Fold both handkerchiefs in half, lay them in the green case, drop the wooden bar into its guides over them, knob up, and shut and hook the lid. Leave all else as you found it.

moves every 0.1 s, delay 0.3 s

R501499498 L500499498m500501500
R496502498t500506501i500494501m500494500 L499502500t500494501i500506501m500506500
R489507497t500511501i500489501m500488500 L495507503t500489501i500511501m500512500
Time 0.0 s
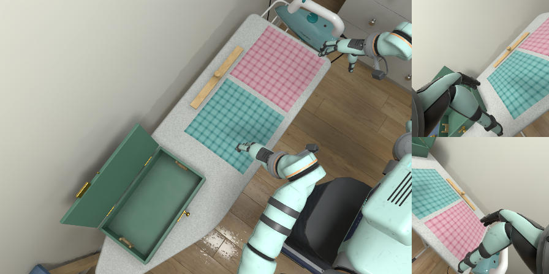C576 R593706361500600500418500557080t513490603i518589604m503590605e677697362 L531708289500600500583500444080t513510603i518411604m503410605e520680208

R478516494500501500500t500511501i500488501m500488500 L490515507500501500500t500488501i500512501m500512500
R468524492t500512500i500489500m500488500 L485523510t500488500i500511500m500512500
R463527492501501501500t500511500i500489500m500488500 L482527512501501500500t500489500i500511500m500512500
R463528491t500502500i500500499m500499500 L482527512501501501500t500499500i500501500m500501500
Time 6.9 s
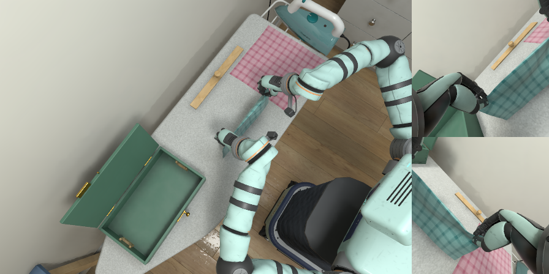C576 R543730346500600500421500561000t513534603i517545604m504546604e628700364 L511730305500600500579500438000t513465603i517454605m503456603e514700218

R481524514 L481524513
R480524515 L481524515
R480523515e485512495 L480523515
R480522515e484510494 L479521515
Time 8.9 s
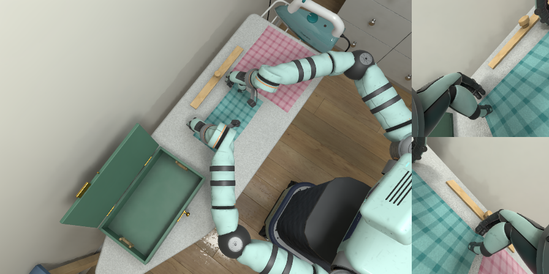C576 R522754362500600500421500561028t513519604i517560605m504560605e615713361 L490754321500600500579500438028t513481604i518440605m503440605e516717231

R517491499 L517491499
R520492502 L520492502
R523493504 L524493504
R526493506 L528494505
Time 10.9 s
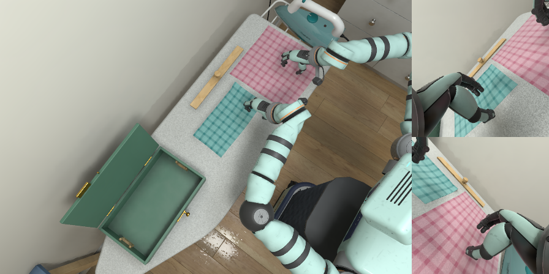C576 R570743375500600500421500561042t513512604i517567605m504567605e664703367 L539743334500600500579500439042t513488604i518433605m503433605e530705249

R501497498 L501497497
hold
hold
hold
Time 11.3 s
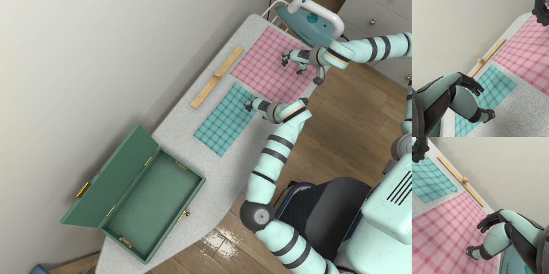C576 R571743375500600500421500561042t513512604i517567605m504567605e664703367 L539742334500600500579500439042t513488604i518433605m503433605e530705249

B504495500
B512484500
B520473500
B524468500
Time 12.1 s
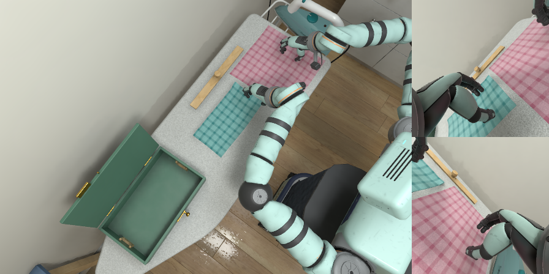C576 R570743391500600500421500561042t513512604i517567605m504567605e663703380 L538743349500600500579500439042t513488604i518433605m503433605e529705262

hold
hold
hold
hold
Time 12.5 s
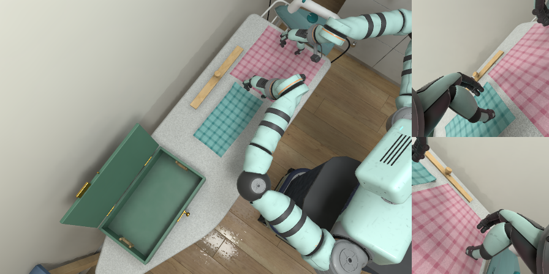C576 R570741393500600501421500561042t513512604i517567605m504567605e664703386 L539741351499600501579501439042t513488604i518433605m503433605e529704268

hold
hold
hold
hold
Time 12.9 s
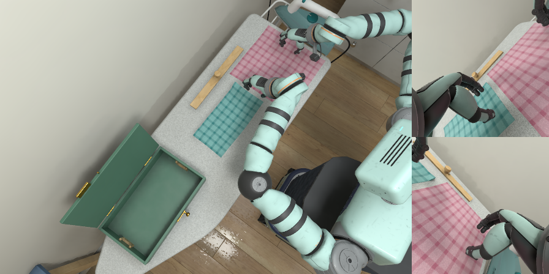C576 R570743395500600500421500561042t513512604i517567605m504567605e664703386 L539743353500600500579500439042t513488604i518433605m503433605e529705268

R505505507 L506505507
R511511516 L511511515
R518516525501499501500 L518517525501500501500
R521521529501499502500 L522522529
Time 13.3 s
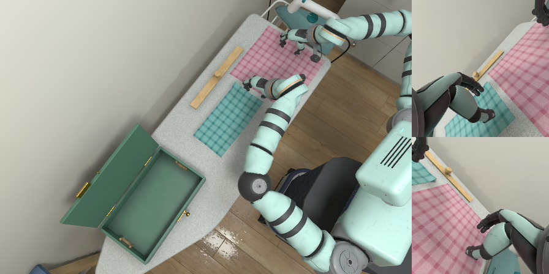C576 R570743394500600500421500561042t513512604i517567605m504567605e664703386 L539742353500600500579500439042t513488604i518433605m503433605e529704268

R515523519 L516524519
R505521506 L506522505
R500517498 L500517498
R499511497 L499512497
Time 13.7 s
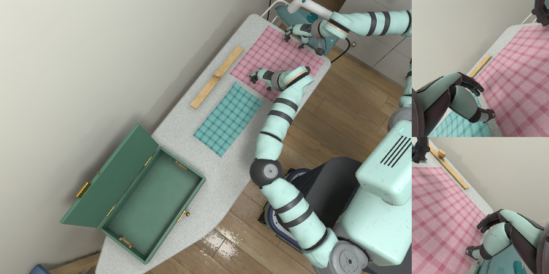C576 R578752405499600500420499560042t513512604i517567605m504567605e671703385 L547751364499600500580501439042t513488604i518433605m503433605e538709278

R500504498 L501505499
hold
hold
R500503500t501498501
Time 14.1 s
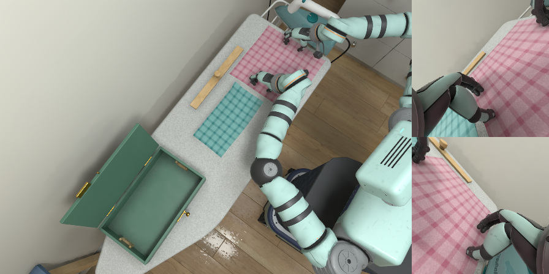C576 R578758406499600501420498560041t512513604i517567605m504567605e672705385 L547758364499600501579501439041t513487604i518433605m503433605e539714279

Rt501502501i500497500m500497500 Lt500498501i500503500m500503500
Rt501508500i500492500m500492500 Lt500492500i500508500m500508500
Rt501511500i500488500m500488500 Lt500488500i500512500m500512500
Rt501511500i500488500m500488500 Li500512500m500512500
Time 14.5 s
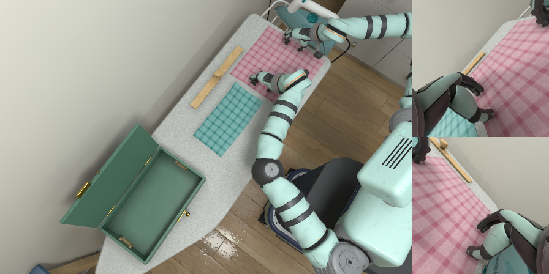C576 R578758406499600501420499560041t512513604i517567605m504567605e671705385 L547758364499600501579501439041t513487604i518433605m503433605e540714279

R499504501t501504500i500498500m500499500 Lt501494499i500503499m500501499
Rt502517496i500492497m500497498 Lt502482496i500508497m500503498
Rt503527492i500486495m500494497 Lt503472491i500514495m500506497
Rt503531490i499484494m500491497 Lt503470490i499515495m500508498
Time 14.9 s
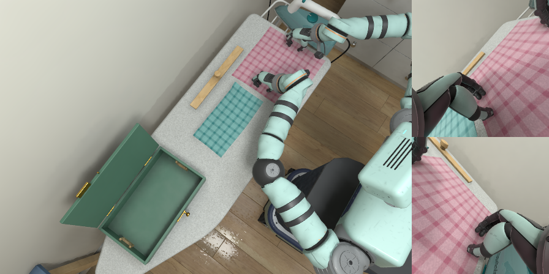C576 R579757405499600500420499560027t512517605i517556605m504556605e672705385 L548757364499600501579501439027t512484605i518444605m503443605e540714279

Ri499490496 Lt500507502i500495503m500499502
Ri500494498m500495499 Lt500509504i500494503
Ri500493498m500496500 Lt501498500i500501500m500499501
Rt503510496 L500502498t502484495i500509497m500504499
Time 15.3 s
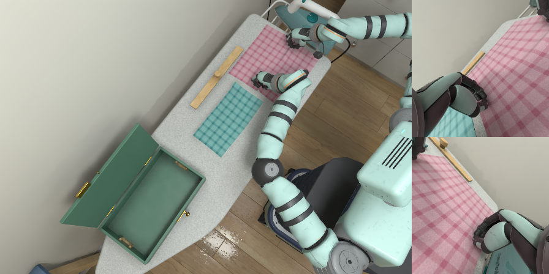C576 R578759406499600500420499560000t513537600i517544601m504549602e671706385 L547758365499600501579501439002t513466601i517454602m503450602e540715279

Rt502508497 Lt502481492i500512495m500506498
Rt502504500i500495499m500499501 Lt502485494i500510496
Rt502500501i500498500m500500501 Lt501489496i499508497m500503499
Rt502498502i500499501m500501502 Lt501495499i499505499m500501501
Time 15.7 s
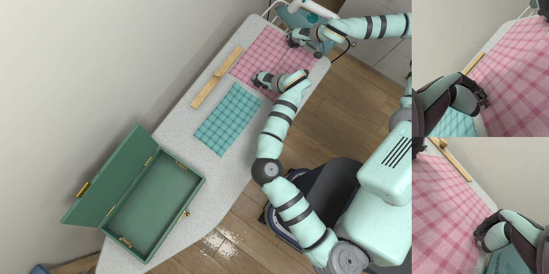C576 R578758406498600501420498560000t512539600i517544602m504546602e672705385 L547758365499600501579502439002t513466602i518454603m503449603e539714279

Rt501489504i500509503m500507503 Lt500498500i499503500m500500501
Rt500489503i500511503m499508503 Lt500500501i499502500
Rt500488503i500512503m499509503 Lt500501501
Rt500487503i500511503m499509503 Lt500502501i500501500
Rt501487503i501510502 Lm500500501
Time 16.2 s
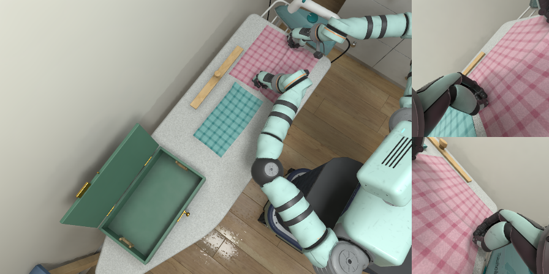C576 R579758406498600501420498560000t512535602i517545604m504547604e672705385 L547758365499600501579502439000t513465602i518454604m503451604e539714279

Rt501487503i501510502m500507502 Lt500503501i500500501m500499501
Rm500507502
Rt500487503i501508502m500506502
Rt500487502 Lm500499501
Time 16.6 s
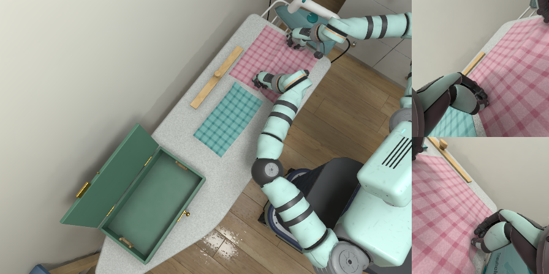C576 R579758406498600501420498560007t513531603i517550605m503551605e672705385 L547758364499600501579502439001t513466603i518454604m503451604e539714279

Rt500485502i500507501m500505502 Lt500502501
R500500499t500484501m500505501 L499499499t500503501i500498500
R500495499 L499494499i500497500
R499490500t501481500i500510499m500510500 L499489499t499509501i500491501m500493501
R499486499t500486499i500508499m500511499 L500486499t499514501i500485501m500488500
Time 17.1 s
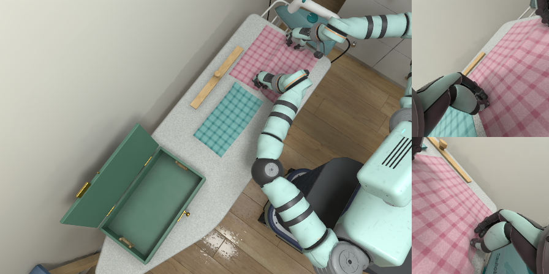C576 R578758406498600501420498560013t513529604i518554606m503554605e672705385 L547758364499600501579502439001t513467603i517455605m503452605e539714279

R498487499t500495499i500506499m500508499 L499487500t500518500i500482500m500484500
R496490501t499502500i500502500 L497490502t500513500
R495494502m500500499 L496494503
R495497502m500499500 L496497503
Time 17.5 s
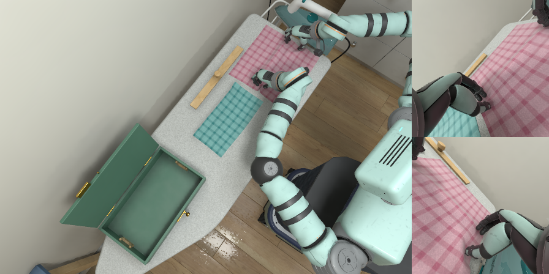C576 R578755406499600501420498560042t513509605i518565606m503563606e672705385 L547755365499600501579501439016t513475605i517447606m503446606e540712279

R497498501t500502500
R499498499 L500499499
hold
hold
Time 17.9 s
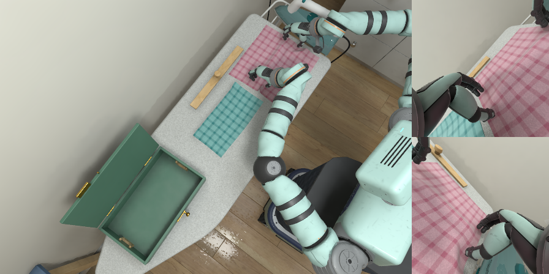C576 R576752408499600501420498560043t512511605i518567606m503567605e670705385 L545752367499600501579501439041t513487605i517434605m503434605e541711280

hold
hold
hold
R500499499 L500499498
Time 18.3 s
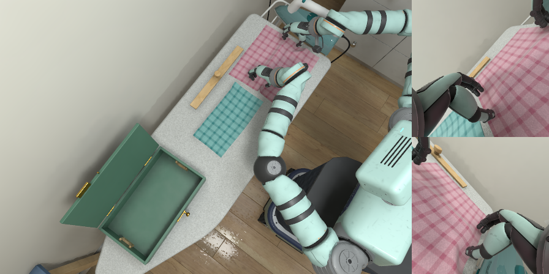C576 R576752408498600501420498560042t513512605i518567606m503566605e669705385 L545752367499600501579501439042t512488605i517433605m503434605e541711280

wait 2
R500505498 L501506498
R499512498500500499500 L501512497
R499514499 L501514497500499499500
R499513499 L501513497
R500508498 L501508498
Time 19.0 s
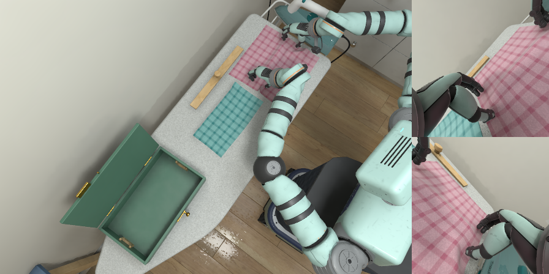C576 R575754408499600501420499560042t513512605i518567606m503566605e669705386 L545754367499600501579502439042t512488605i517433605m503434605e541712280

hold
R500505500499500500500
Lt500502500
Rt502499500 Lt500503500
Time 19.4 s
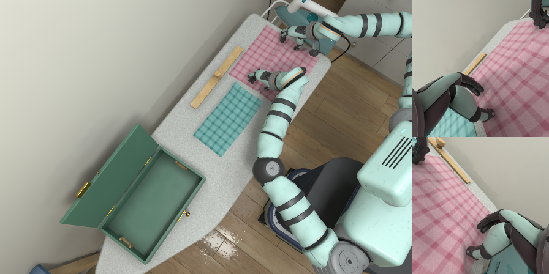C576 R575758407499600501420499560041t512513604i518567606m503567605e668707386 L545758366499600501580501440041t513486604i517433605m503433605e541715280

Rt502502500i500497500m500497500 Lt500498500i500502500m500503500
Rt501508500i500491500m500492500 Lt500492500i500508500m500508500
Rt501512500i500488500m500488500 Lt500489500i500512500m500512500
Ri500487499m500488500 Lt500489500i500511500
R500505500t501507499i500495498m500499499 Lt500499500i500502500m500506500
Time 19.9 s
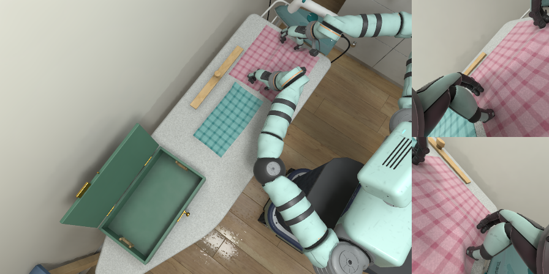C576 R575758407499600500420499560041t512512604i518566606m503566605e668707386 L545758366500600501580501440041t513487604i517434605m503433605e541715280

Rt502518496i499488497m500496499 L498505500t501488498i500505499m500502499
Rt503527491i499485495m501494497 Lt502478494i500511496m500504498
Rt504529490i499485495m501491497 Lt503470490i500516494m500507497
Rt503521492i500489496 L497504500500500501500t503473491
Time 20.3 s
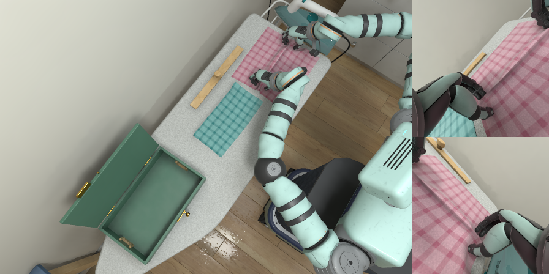C576 R575758407499600500420499560026t512518604i518556605m503556605e668707386 L546758366500600501580500440027t512484605i517444605m503443605e541715280

Rt502513495m500495499 Lt502484494i499507498m500505499
Ri500491498m500496500 Li499508498m500503500
Rt502513495i499490497 Lt502487495m500503500
Rt502514494i499489496m500495499 Lt502486494i500511497m500503500
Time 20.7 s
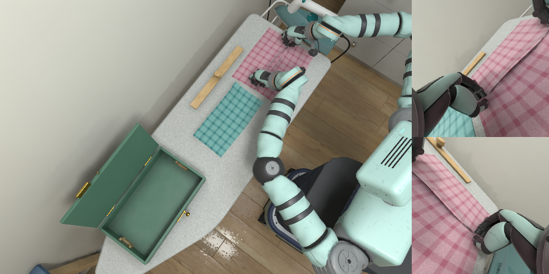C576 R575758408499600500420499560001t513535600i517547602m504550602e668707386 L545758366500600500580500440001t514466600i518454602m503449602e541715280

Rt501512496i499490497m500495499 Lt502486495
Rt501507498i500493499m500497500 Lt501490497i499508498m500502501
Rt500503499i500495499m500498500 Lt501494499i499505499m500500502
Rt500503499i500496499m500498500 Lt501495499
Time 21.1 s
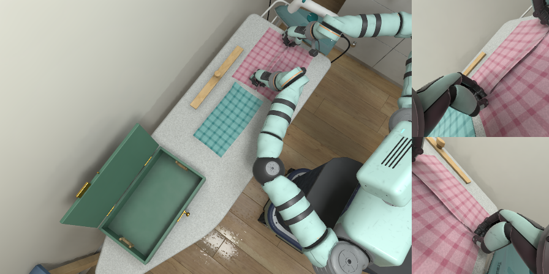C576 R575758407499600500420499560000t514535601i517547603m504548603e668707386 L545758366499600501580501440000t513465601i518454603m503453602e541715280

Rt500501500i500498499m500499500 Lt501497500i499504500
Rt500499501i500499500 Lt500499500i499502500
Rt500498502i500500501m500501501 Lt500500501m500499501
Ri500501501 Li500501500
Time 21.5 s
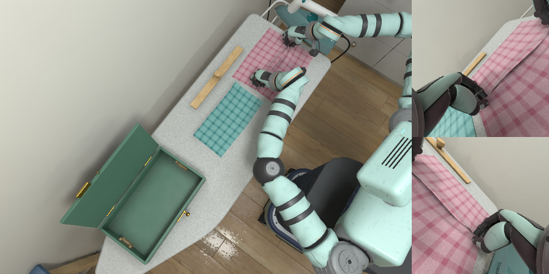C576 R575758407499600500420499560001t514534602i517547604m504548604e668707386 L545758366499600501580501440000t513466602i518455604m503453604e541715280

Rt500501500i500499500m500500501 Lt501497499i500502499
R501503500t500507497i500495498m500497499 Lt502492497i500507498m500502499
R500502500t501512495i500491496m500495498 L500503499t502487494i499510496m500504498
R501501500i499491497 L500502499t502487495
R501500499 L500501499
R501499499 L500500498
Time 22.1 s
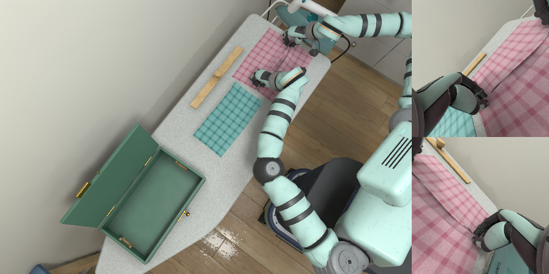C576 R575758408499600500420499560001t514534603i518546604m504547604e668707386 L545758366499600501580501440000t513466603i518455604m503454604e541715280

R501496499 L500496498
R501487499500500499500 L500488498
R501475499500499499500m500496499 L500475498500499500500
R501462498i500491496 L501461498
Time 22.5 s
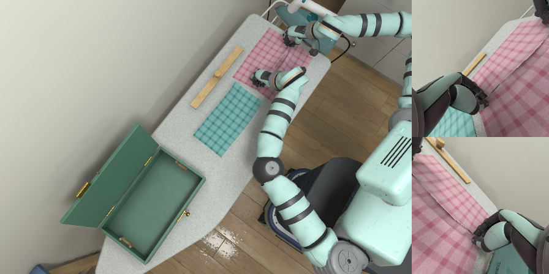C576 R575758408499600500420499560000t513534603i517546604m504546604e668707386 L545758366499600501580501440000t512466603i516455604m503455603e541715280

R500452497500499500500t501513495 L500453497500499500500
R499447496 L499448495
R496448493 L496448492
R490452486i500490496 L490453485
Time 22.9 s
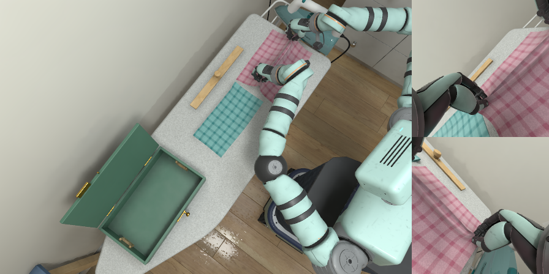C576 R575745408500600500419500559000t513534603i517546604m504546604e669704386 L545745367500600500580501441000t512466603i516455604m503455603e542709280

R486460480m500496498 L486461479
R484473477e479492501 L485472477
R487484480 L488484480
R494492489 L494493489
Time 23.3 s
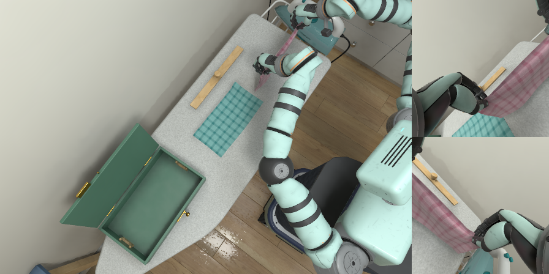C576 R572724404500600499419500559000t513534603i517546604m504546604e664700386 L542724362499600500581501441000t512466603i516455604m503455603e542698278

Lt503487495
Li500511496
hold
Lm501502500
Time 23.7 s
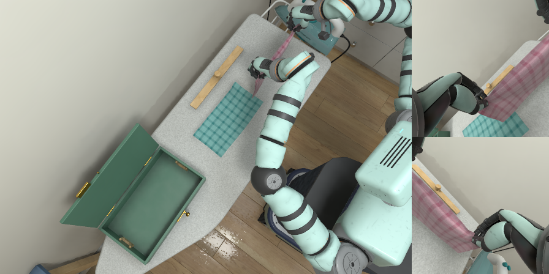C576 R567718397500600500419500559000t513534603i517546604m503546604e658697386 L538718356500600501581501441000t512466603i516455605m503455603e537694272

Lt503486494
Lm500503499
Lm500503499
hold
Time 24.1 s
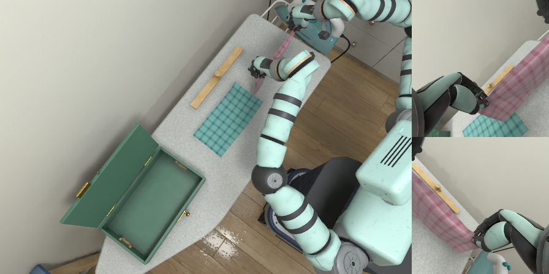C576 R568718398500600500419500559000t513534603i517546604m503546604e658697386 L538718356500600500581501441000t512466603i517455605m504456604e537694272

hold
Li500511495
Lt503485494
hold
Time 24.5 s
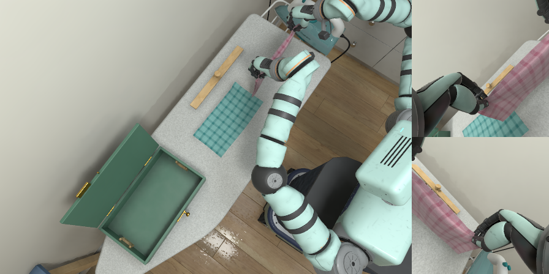C576 R568718398500600500419500559000t513534603i517546605m503546604e658697386 L538718356500600500581501441000t512466603i517455605m504456604e537694272

hold
B500501500
B502507500
B506517500
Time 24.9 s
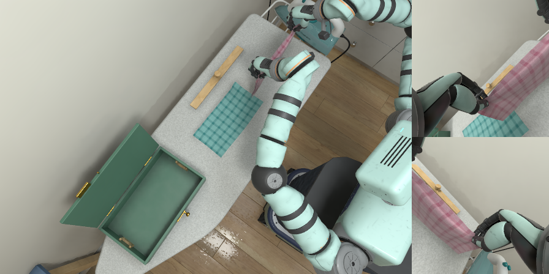C576 R568718398500600500419500559000t513534603i517546605m503546604e658697386 L538718356500600500581501441000t512466603i517455605m504456604e537694272

B509528500
B512538500
B515547500
B517553500
